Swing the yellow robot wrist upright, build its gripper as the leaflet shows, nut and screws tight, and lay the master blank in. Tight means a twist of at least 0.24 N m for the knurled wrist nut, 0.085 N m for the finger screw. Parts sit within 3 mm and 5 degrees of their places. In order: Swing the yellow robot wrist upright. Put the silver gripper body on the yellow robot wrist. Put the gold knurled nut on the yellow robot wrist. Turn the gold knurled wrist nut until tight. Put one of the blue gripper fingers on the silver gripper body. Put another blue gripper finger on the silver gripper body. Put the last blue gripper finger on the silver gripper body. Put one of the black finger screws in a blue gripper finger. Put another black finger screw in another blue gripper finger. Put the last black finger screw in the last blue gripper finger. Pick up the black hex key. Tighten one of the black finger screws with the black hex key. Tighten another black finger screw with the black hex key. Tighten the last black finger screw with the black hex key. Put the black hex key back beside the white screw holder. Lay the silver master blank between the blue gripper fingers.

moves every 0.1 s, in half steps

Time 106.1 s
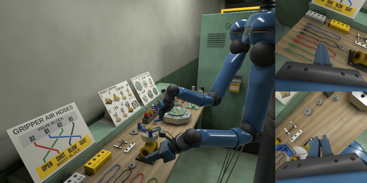C517 R532630533476586545588501547012e619603536 L505639431420557517521500598000e627614446

R461496395497484496500
R472510427498490499500
R483520462
R493516487499498502500
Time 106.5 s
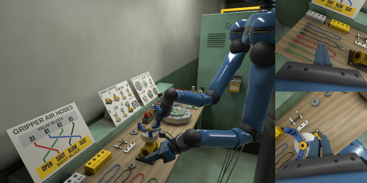C517 R527632519474587543585500552012e612598528 L505639431420557517521500598000e627614446

hold
hold
hold
R501502498
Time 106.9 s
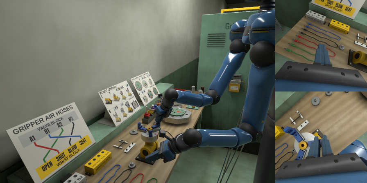C517 R527633519474587542585500552012e612598528 L505639431420557517521500598000e627614446

R499504497
R501506498
R500508500
R502510501
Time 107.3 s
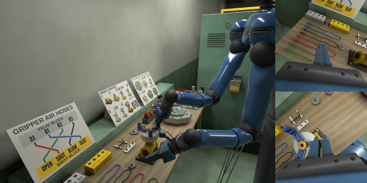C517 R526635519474587543585500553012e613598528 L505639431420557517521500598000e627614446

R502510501
hold
R500504500501500498500
hold
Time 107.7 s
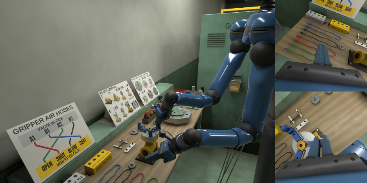C517 R527636519474587542585500553012e613598528 L505639431420557517521500598000e627614446

hold
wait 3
R499500502500500500514
R499500502500500500512
hold
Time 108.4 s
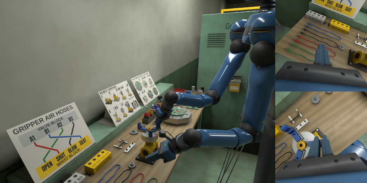C517 R527636519474587542585500553016e613598528 L505639431420557517521500598000e627614446

hold
hold
hold
hold
hold
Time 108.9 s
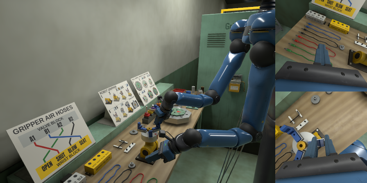C517 R526636519474587542585500553024e613598528 L505639431420557517521500598000e627614446

hold
hold
R504486497
R505468496
R506444492
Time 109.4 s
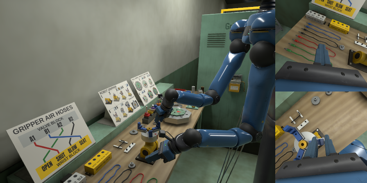C517 R527631518474587542585500553024e613598528 L505639431420557517521500598000e627614446

R506432496497504501500
R510468534483520503500
R511518575468538502500
R516552591459548501500
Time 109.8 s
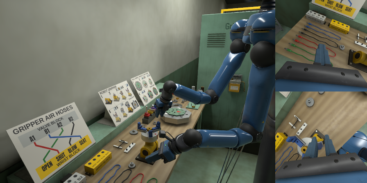C517 R529628528480593532593509535024e612599532 L505639431420557517521500598000e627614446

R519564586456550502500
R522574576458552499500
R525578566461552498500
R525580560462552496500
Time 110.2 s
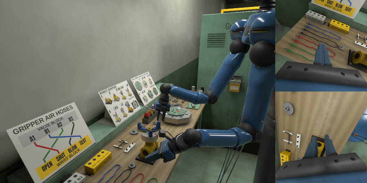C517 R534645544488599507599512492024e618604545 L505639431420557517521500598000e627614446

R525580560462554494500
R525578565463554493500
R524570564467550494500
R516542539479532496500
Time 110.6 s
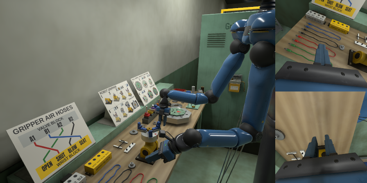C517 R539661557492599485589500454024e623606555 L505639431420557517521500598000e627614445

R505514512
hold
R499498497
hold
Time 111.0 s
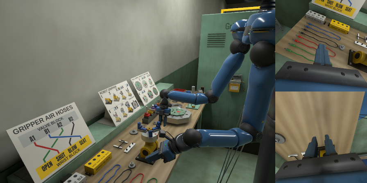C517 R539661557492598484588500452024e623606556 L505639431420557517521500598000e627614446

hold
R501494503 L501494503
R502480501e500482500 L502480501e500482500
R500466500e500464500 L500466500e500464500
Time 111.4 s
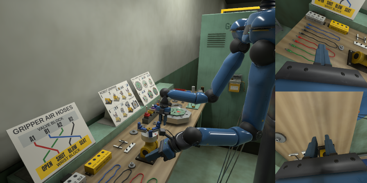C517 R539658558492598484588500452024e623605556 L505635431420557517521500598000e627612446

R501458498e500456500 L501458498e500456500
R501462498e500458500 L501462498e500458500
R500472500e500470500 L500472500e500470500
hold
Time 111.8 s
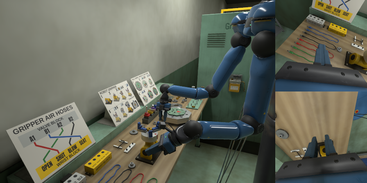C517 R539651557492598484588500452024e623596555 L505629431420557517521500598000e627604446

hold
hold
hold
hold
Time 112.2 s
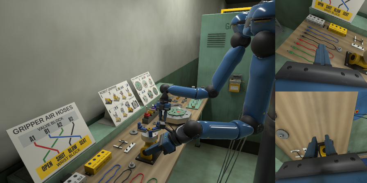C517 R539651558492598484588500452024e623597555 L505629431420557517521500598000e627604446

hold
B504503500
B509507500
B515511500
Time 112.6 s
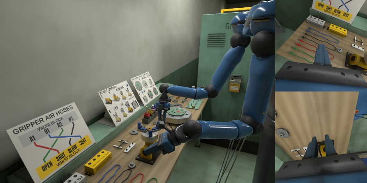C517 R537651557491598484588500452024e621596555 L503628430420557517521501598000e625604445

B520515500
B525519500
B528522500
B531524500
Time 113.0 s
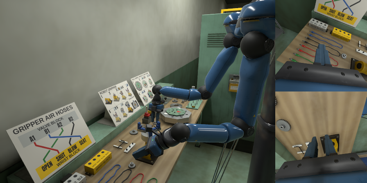C517 R523651551492598484588500452024e609597550 L488629425420557517521500598000e613604440

B533525500
B535526500
B535526500
B535526500
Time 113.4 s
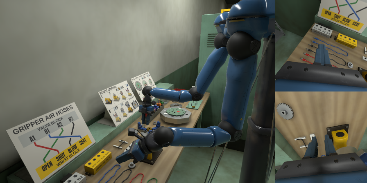C517 R505651544492598484588500452024e591596543 L471629418420557517521500598000e596604433

B533525500
B530523500
B526520500
B522517500
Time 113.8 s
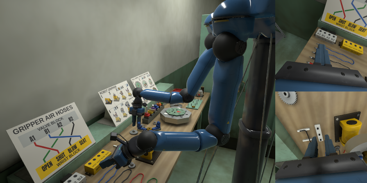C517 R490651538492598485588500452024e576596536 L455629411420558517521500598000e580604426

B518514500
B513509500
B507505500
hold
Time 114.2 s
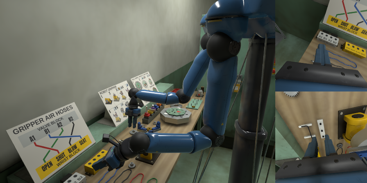C517 R485651536492598485588500452024e569596534 L450629409420558517521500598000e573604424

hold
hold
hold
hold
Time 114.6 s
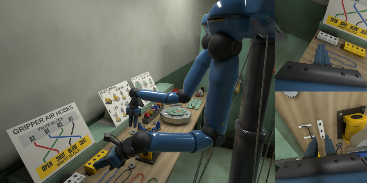C517 R486651536492598484588500452024e569596534 L451628410420557517521500598000e573604424

hold
R498542499
R500580500
R502586496
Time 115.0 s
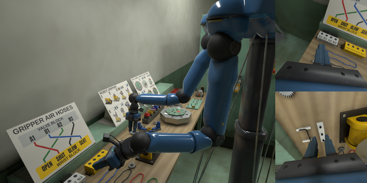C517 R485662536492598484588499452024e569596534 L451629409420557517521500598000e573604424

R500570496
R499542497
hold
hold
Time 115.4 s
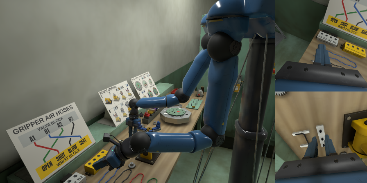C517 R485670535492598484588500453024e567596534 L451629410420557517521500598000e573604424

hold
hold
hold
R496526494
R494552490502498501500
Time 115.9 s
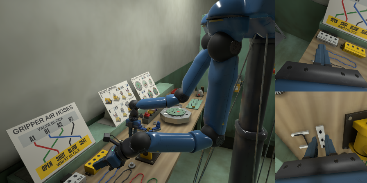C517 R484674534492598484588500453024e566595534 L451629410420557517521500598000e573604424

R495550493
R496536494
R496526494
R499522497
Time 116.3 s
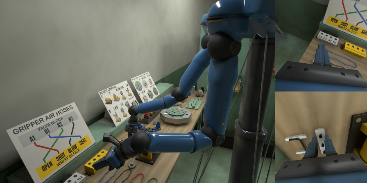C517 R483682533492599485588500453024e562593533 L451629409420557517521500598000e573604424

R501514498
hold
hold
R500500500500500500476
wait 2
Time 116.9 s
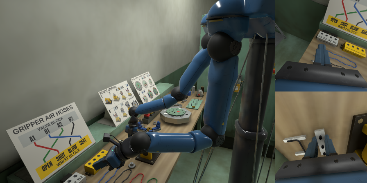C517 R483683533492599485588500453024e561593533 L451629409420557517521500598000e573604424

hold
hold
hold
hold
hold
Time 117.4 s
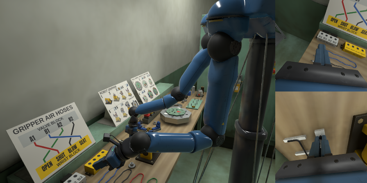C517 R483683533492599485588500453009e561593534 L451629409420557517521500598000e573604424

R500484500
R500468500
R502450501
R504436502500502500500
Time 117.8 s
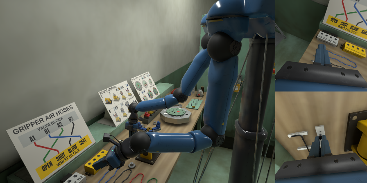C517 R484675533491599485588501453009e564594533 L451629410420557517521500598000e573604424

R516418508499506502500
R532406516500512504500
R546398512499516506500
R554396500499518506500
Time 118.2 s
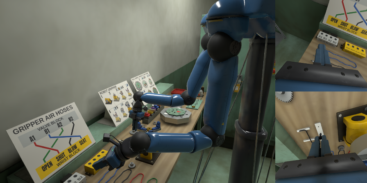C517 R491654535486598486583505445009e576599533 L451629410420557517521500598000e573604424

R561402482499522506500
R565414461498524504500
R569430443497526501500
R574446430496530498500
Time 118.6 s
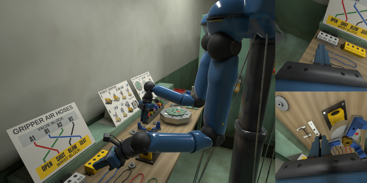C517 R505636526480597489571506430009e591603530 L451629409420557517521500598000e573604424

R582464423497534492500
R584482424496536487500
R562506449497528489500
R533524479498516495500
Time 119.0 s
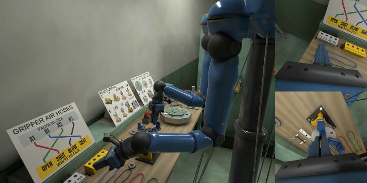C517 R520634513484598492554502416009e603604528 L451629409420557517521500598000e573604424

R514522494497506496500
hold
hold
hold
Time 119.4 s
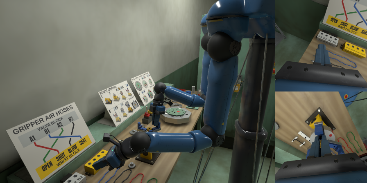C517 R521636513485598491553500415009e605604529 L451629410420557517521500598000e573604424

hold
hold
hold
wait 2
R500502500
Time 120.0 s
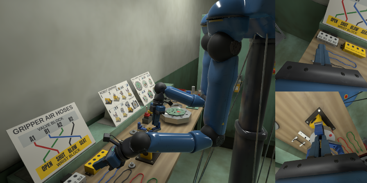C517 R521636513485598491553500415009e605604529 L451629410420557517521500598000e573604424

R498504499
R500506500
R500508500
R500510500
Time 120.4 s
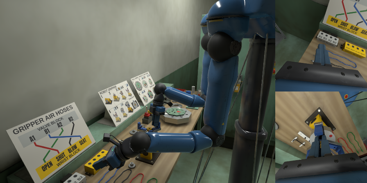C517 R521638513485598491553500415009e605604529 L451629409420557517521500598000e573604424

R500508500
R500504500
hold
hold
R500506500
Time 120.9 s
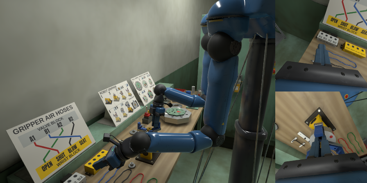C517 R521639513485598491553500415009e606604529 L451629409420557517521500598000e573604424

R500512500
R502510501
hold
hold
R500500500500500500514
